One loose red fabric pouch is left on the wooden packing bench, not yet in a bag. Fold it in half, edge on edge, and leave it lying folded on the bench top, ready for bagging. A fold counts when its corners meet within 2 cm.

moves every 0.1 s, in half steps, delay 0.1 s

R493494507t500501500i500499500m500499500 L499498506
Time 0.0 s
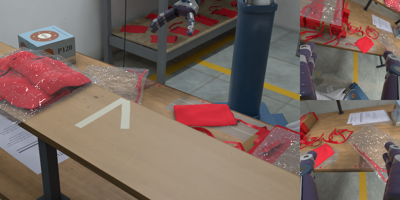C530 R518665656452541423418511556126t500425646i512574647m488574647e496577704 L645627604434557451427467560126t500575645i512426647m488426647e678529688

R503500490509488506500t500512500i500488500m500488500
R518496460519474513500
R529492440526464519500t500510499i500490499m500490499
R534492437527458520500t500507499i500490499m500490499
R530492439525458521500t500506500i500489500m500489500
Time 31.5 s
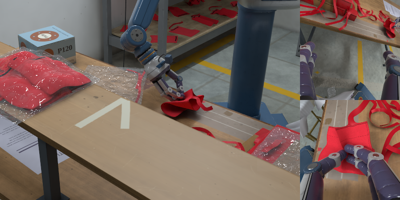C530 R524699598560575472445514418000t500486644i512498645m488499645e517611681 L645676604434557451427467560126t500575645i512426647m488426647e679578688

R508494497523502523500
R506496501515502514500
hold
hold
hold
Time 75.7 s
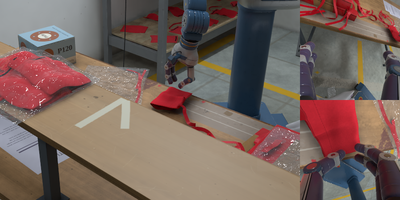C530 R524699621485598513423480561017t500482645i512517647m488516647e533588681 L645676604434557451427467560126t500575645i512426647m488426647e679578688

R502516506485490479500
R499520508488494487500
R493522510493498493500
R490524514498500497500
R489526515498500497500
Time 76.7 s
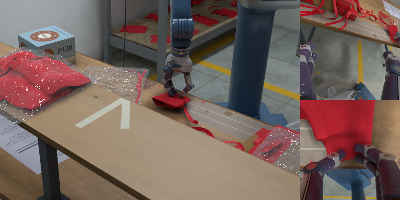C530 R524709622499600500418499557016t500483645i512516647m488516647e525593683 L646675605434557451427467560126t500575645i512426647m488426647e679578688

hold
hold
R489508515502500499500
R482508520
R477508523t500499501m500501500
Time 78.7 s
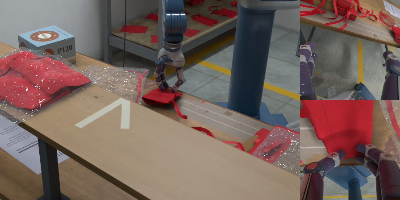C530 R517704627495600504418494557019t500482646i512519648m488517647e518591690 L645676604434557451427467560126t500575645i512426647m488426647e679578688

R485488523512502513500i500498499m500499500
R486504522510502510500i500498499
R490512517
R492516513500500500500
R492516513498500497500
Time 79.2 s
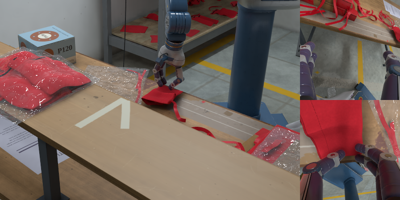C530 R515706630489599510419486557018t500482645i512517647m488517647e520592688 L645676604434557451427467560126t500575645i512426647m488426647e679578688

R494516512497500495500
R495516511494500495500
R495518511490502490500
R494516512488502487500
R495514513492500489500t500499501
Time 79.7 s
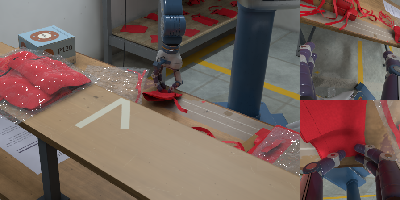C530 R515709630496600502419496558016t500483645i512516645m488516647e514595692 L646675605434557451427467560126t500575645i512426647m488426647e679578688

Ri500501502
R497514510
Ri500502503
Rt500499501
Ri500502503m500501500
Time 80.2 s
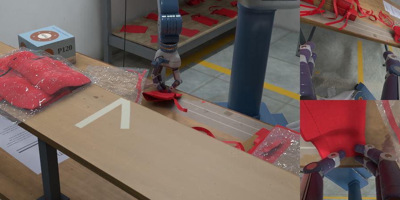C530 R515709630498600500418498558015t500483645i512515645m488516646e513595693 L646675605434557451427467560126t500575645i512426647m488426647e679578688

Rt500498501i500503503
Rt500498501m500502500
Ri500504503m500501500
Ri500504504
hold
Rt500497501i500505504
hold
Ri500506504
R495512513t500497501
R493510515i500507504
R490510517t500498501i500508504
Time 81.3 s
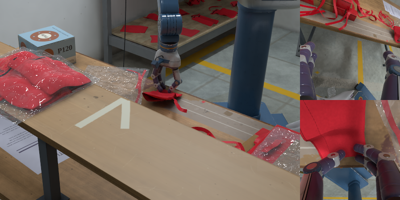C530 R514709630498600500418498558016t500482646i512514646m488517646e512595694 L646675605434557451427467560126t500575645i512426647m488426647e679578688

R488510518t500505500i500499502m500496500
R488510518i500497501
R487512519t500507499i500497501m500496500
R487512519t500502499i500498501m500496500
R485512520i500498501m500496500
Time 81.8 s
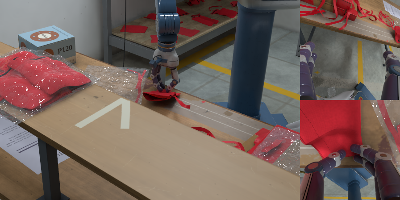C530 R513709631499600500418499558009t500484646i512507645m488513646e510596696 L646675605434557451427467560126t500575645i512426647m488426647e679578688

R485512520i500498501m500496500
R485512520t500502500i500499502m500496501
R487512519t500502500i500499502m500496501
R488512521t500502499i500499502m500496500
R488512521i500498502m500495500
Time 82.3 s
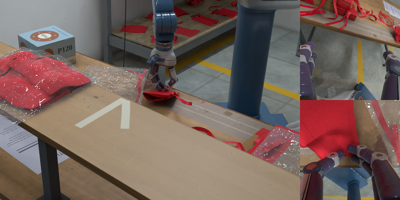C530 R511709633500600500418500558008t500480647i512501645m488507647e507597698 L646675605434557451427467560126t500575645i512426647m488426647e679578688

Rt500503499m500495500
R491512519t500503499m500495500
Rt500506498i500501500m500499499
Rt500512496i500499499m500496497
Rt500516495i500496498m500494496
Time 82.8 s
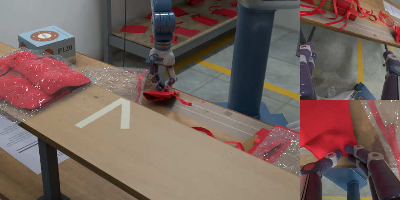C530 R510709633500600499418500558006t500477646i512497645m488502646e506598699 L646675605434557451427467560126t500575645i512426647m488426647e679578688

hold
hold
hold
hold
hold
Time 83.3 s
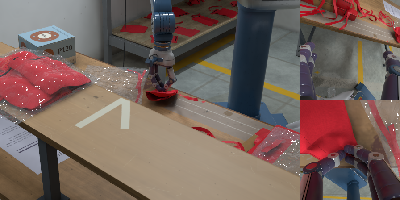C530 R510709633499600500418500558000t500483645i512496644m488496643e507598699 L646675605434557451427467560126t500575645i512426647m488426647e679578688

hold
hold
hold
hold
hold
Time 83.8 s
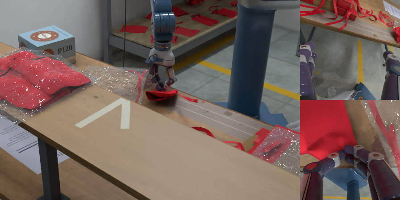C530 R510709633499600500418500558000t500483645i512496643m488496643e507598699 L646675605434557451427467560126t500575645i512426647m488426647e679578688

R503510510503506500500
R511510505503514500500
R520510498504522499500
R530508494504528499500
R536508489503532500500
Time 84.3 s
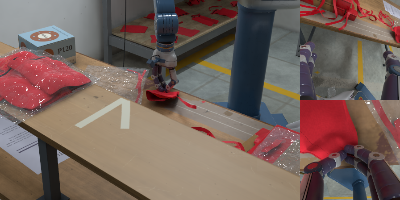C530 R514709631500600500427499568000t500486644i512497644m488496643e512596694 L645675605434557451427467560126t500575645i512426647m488426647e679578688

R538508488503532500500
R532508490503528500500m500499500
R525508494503522500500
R514508500502512499500
hold
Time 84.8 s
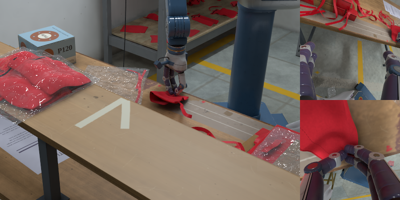C530 R522709626499600501443499582000t500486644i512497644m488496643e520593687 L645675605434557451427467560126t500575645i512426647m488426647e679578688

hold
hold
hold
hold
hold
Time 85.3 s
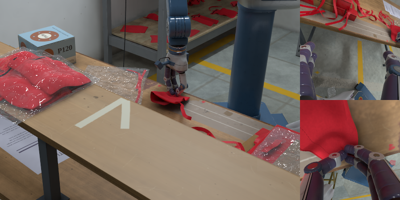C530 R522709626500600501443499582000t500486644i512497644m488496643e520593687 L645675605434557451427467560126t500575645i512426647m488426647e679578688

R497502510t500506498i500497499m500501500
R497496510t500502500i500506502m500508502
R497494510t500497501i500516503m500516503
R495492511i500517502m500517503
R495486511t500493502i500520502m500516502
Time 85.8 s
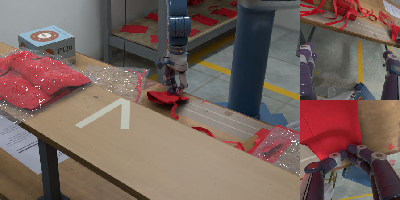C530 R522709626500600501443499582007t500485645i512508646m488509646e520592688 L645676604434557451427467560126t500575645i512426647m488426647e679578688

R497480510t500496501i500516501
R497468510t500493500i500515500m500510500
R497458510i500506500
R497452510t500496500i500501500
R497454510i500498500
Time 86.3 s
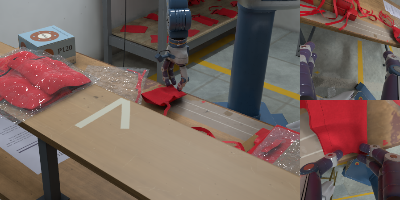C530 R522701626500600501443499582030t500477645i512525646m488522646e519589692 L645676604434557451427467560126t500575645i512426647m488426647e679578688

R497468510i500498500
hold
R495498511501502502500
hold
hold
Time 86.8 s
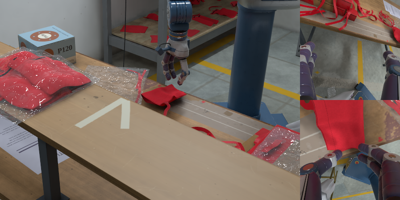C530 R522697626499600501443498582030t500476645i512523646m488523646e518587694 L645676604434557451427467560126t500575645i512426647m488426647e679578688

R490494500499500498500t500493500i500506500m500506500
R483492493497500500500t500489500i500510500m500510500
R474496484497500500500t500491500
R472502481
R474510484
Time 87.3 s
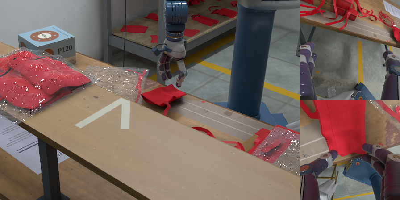C530 R518697622500600500443500582049t500467645i512532646m488532646e519589691 L645676604434557451427467560126t500575645i512426647m488426647e679578688

R481516491
R489522498
R493526505
R497528510
R497524510
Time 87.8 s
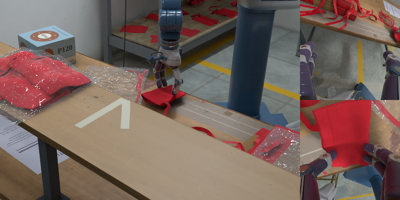C530 R516703619500600500443500582050t500466645i512533646m488533646e520592687 L645676604434557451427467560126t500575645i512426647m488426647e679578688

R497512510
hold
hold
R496498508
R496508508
R497518510
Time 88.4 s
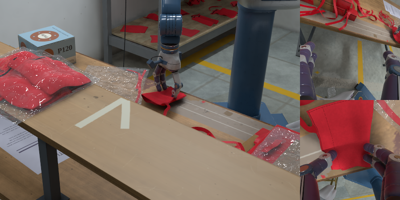C530 R516706619500600500443500582050t500466645i512533646m488533646e521594686 L645676604434557451427467560126t500575645i512426647m488426647e679578688

R497520510
R499514508
R500510507
R504510502i500502501m500500501
R511508495
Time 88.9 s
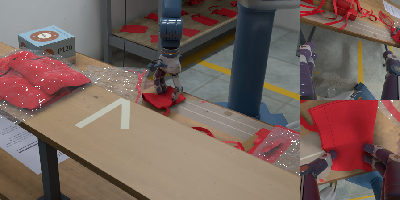C530 R516709619499600500443500582050t500466645i512532646m488533646e522596683 L646675605434557451427467560126t500575645i512426647m488426647e679578688

R519508489i500501502
R522506487
R521506488
R514508495i500497501
Ri500496501
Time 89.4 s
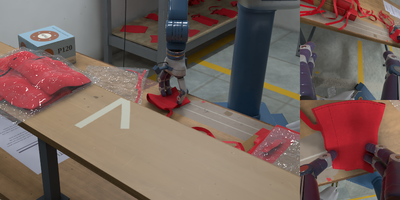C530 R521709615499600501443499582052t500466645i512537647m488534647e528596679 L646675605434557451427467560126t500575645i512426647m488426647e679578688

Ri500495501
hold
Ri500494500m500499500
Ri500494500
R497508507i500493500m500499500
R496508508502502499500m500499500
R495508511503502500500t500501500i500497500
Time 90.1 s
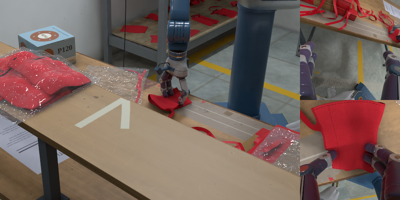C530 R521709615499600501443498582050t500466645i512534646m488532647e529596679 L645675605434557451427467560126t500575645i512426647m488426647e679578688

R494508512t500510498i500493499m500493499
R492508513t500519495i500487497m500486497 L497500502
R492506516t500527491i500480495m500480494
R493506515500500500500t500523492i500481496m500481495
R494504512t500515496i500486498m500486497
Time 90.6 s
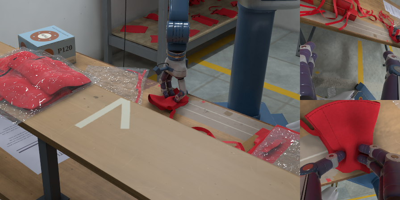C530 R520710616499600502443498582009t500490638i512517642m488515642e528596679 L645676604434557451427467560126t500575645i512426647m488426647e679578688

R494502512t500504501i500494500m500494500
R492502513t500497504i500498502m500499502
R492504513t500494505i500501502
R494506512t500494505i500502503m500503503
Rt500494504i500504503
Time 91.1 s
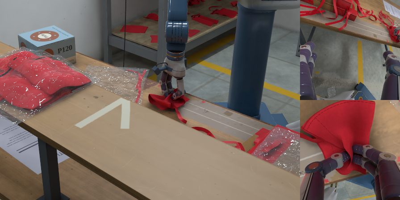C530 R520710617498600501443498582002t500491641i512511643m488509643e526596680 L645675605434557451427467560126t500575645i512426647m488426647e679578688

R495506511m500504503
Rt500495503
hold
Rt500495503i500505503m500505503
hold
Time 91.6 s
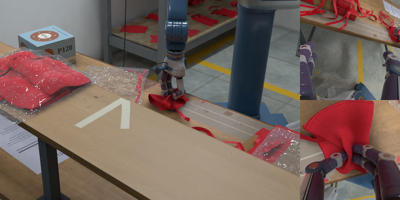C530 R520710617498600501443498582004t500490642i512512644m488510644e526596680 L645676605434557451427467560126t500575645i512426647m488426647e679578688

hold
Ri500504502m500504502
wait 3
R496498508
Rt500492503i500506502m500507502
R496496508t500490502i500508502m500509502
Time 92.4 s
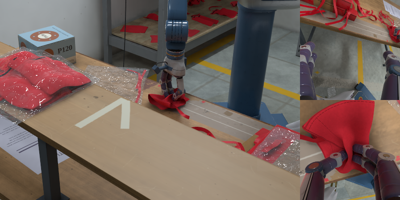C530 R519709617499600501443498582008t500488644i512513645m488512645e526596681 L645676604434557451427467560126t500575645i512426647m488426647e679578688

R499492508m500509501
R499486506t500488501i500510501m500511501
R500478503t500491500i500509500m500509500
R500466503t500496500i500505500m500504500
R501456504i500501500
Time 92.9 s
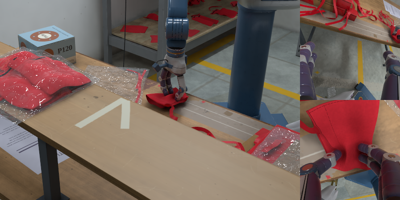C530 R520705616499600501443498582034t500474645i512525647m488525646e526594682 L645676604434557451427467560126t500575645i512426647m488426647e679578688

R501450504m500499500
R499452506t500506499i500494499m500495499
R496468505t500512497i500490498m500491498
Rt500500501i500501500m500500501
R497498507t500496501i500504501m500503501
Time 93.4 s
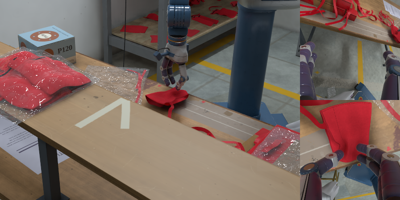C530 R520697616499600501443498582020t500482644i512518646m488519646e526589685 L645676604434557451427467560126t500575645i512426647m488426647e679578688

Ri500505501
hold
hold
hold
hold
R507498520493482497500t500502499i500498499m500498499
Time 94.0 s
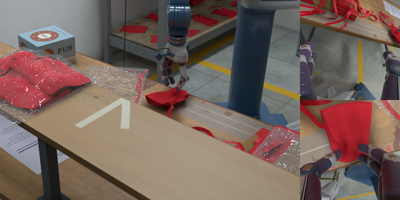C530 R521697616499600501443498582031t500476645i512523647m488523647e526589685 L645676604434557451427467560126t500575645i512426647m488426647e679578688

R518498529484462494500t500510497i500492498m500492498
R523498535480456492500t500504499i500497499m500497499
R521500537480456492500t500511497i500491498m500491498
R518504536477456492500t500501500i500499500m500499500
R516510533474456491500t500496502i500503501m500502501
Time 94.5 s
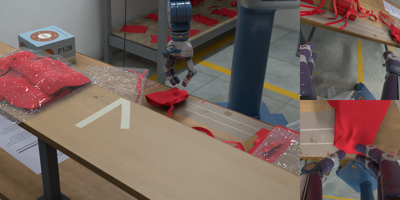C530 R527698621507599485417515554013t500485643i512516645m488516645e514588697 L645676604434557451427467560126t500575645i512426647m488426647e679578688

R513514535471458491500t500493503i500505502
R511516536470460489500
R504522534471460486500m500502501
R497528527472462485500
R492518523481476491500
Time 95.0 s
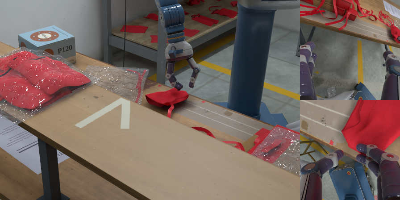C530 R530704624527590465407533514025t500479646i512520647m488520647e496606713 L645676604434557451427467560126t500575645i512426647m488426647e679578688

R493502522
hold
hold
R500490524
hold
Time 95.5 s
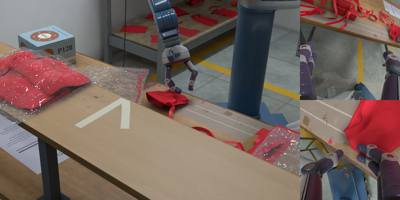C530 R530705624529589464407534510025t500479646i512520647m488521647e495608715 L645676604434557451427467560126t500575645i512426647m488426647e679578688

hold
hold
hold
hold
hold
hold
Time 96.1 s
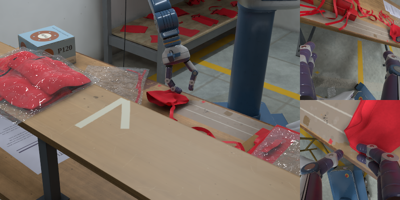C530 R530705624529589464407534510025t500479646i512520647m488521647e495608715 L645676604434557451427467560126t500575645i512426647m488426647e679578688

hold
hold
hold
hold
hold
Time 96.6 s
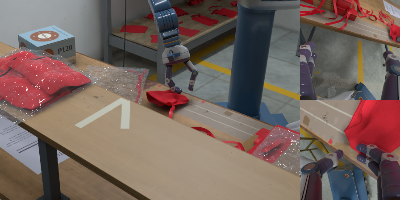C530 R530705624529589464407534510025t500479646i512520647m488521647e495608715 L645676604434557451427467560126t500575645i512426647m488426647e679578688

hold
R499492523502500503500
R502490523508508519500
R507488520514518534500
R512486516517522544500
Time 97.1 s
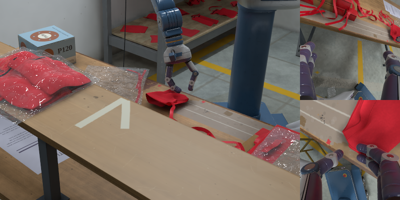C530 R530704624515593467404522518025t500479646i512520647m488521647e501599708 L645676604434557451427467560126t500575645i512426647m488426647e679578688

R511488512516524547500
R509488509516524547500
R507490507517524544500
R506490505517522544500
R507490503516520543500
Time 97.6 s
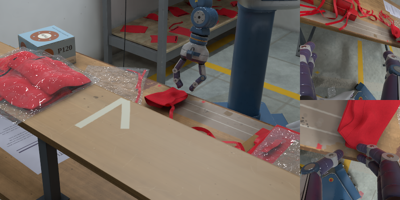C530 R532702624470594483410478537025t500479646i512520647m488521647e536581685 L645676604434557451427467560126t500575645i512426647m488426647e678578688

R507492503508514529500
R502496503503506510500
R495498506
hold
hold
